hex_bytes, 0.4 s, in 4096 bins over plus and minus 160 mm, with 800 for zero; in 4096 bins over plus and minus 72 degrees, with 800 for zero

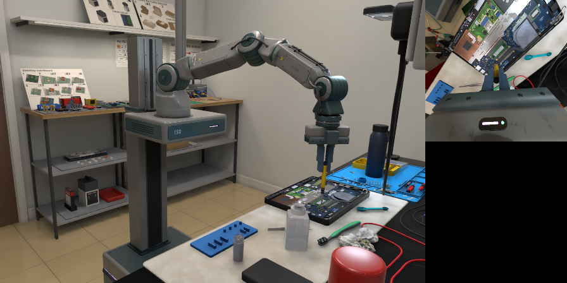R 325 276 890, 2 100 -1, 100 -2 5, 10. Base. Camera 409, 1 23 97, 100 -2 0

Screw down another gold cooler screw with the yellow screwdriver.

7E97E57F67FE8002DEFFF800800800
